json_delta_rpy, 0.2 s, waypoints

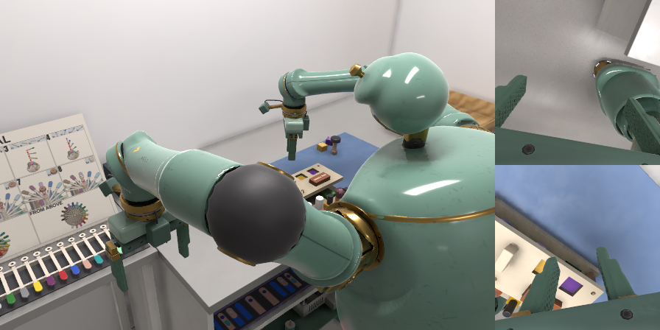R 561 -153 125, 0 1 -100, 74 -67 -1, 43. L 328 437 217, 0 0 -100, 0 -100 0, 110. Base. Camera -184 672 745, 64 -56 -52, -66 -75 0

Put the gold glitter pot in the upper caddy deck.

{"right": {"position": {"x": 36.0, "y": -114.3, "z": -6.5}, "rotation": {"roll": -0.8, "pitch": -0.2, "yaw": -25.7}}, "left": {"position": {"x": -0.3, "y": 0.3, "z": -0.5}, "rotation": {"roll": 0.1, "pitch": -0.1, "yaw": 0.0}}, "base": {"forward": -0.1, "left": 0.4, "turn_left": 0.0}}
